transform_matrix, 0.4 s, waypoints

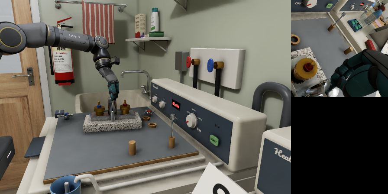R 538 155 136, -1 6 -100, 20 -98 -6, 0, tips 8 47 96, 18 47 104, 6 51 105. Base. Camera 414 -615 335, 31 92 -25, 95 -32 0
matrix: 0.980 0.199 -0.006 0.538 0.199 -0.978 0.061 0.155 0.007 -0.060 -0.998 0.136; gripper: 0.000; thumb: 0.008 0.047 0.096; index: 0.018 0.047 0.104; middle: 0.006 0.051 0.105
base: 0.000 0.000 0.000

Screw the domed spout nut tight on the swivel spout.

matrix: 0.999 -0.052 0.004 0.537 -0.052 -0.996 0.071 0.162 0.000 -0.071 -0.997 0.132; thumb: 0.013 0.034 0.103; index: 0.020 0.045 0.104; middle: 0.005 0.047 0.103
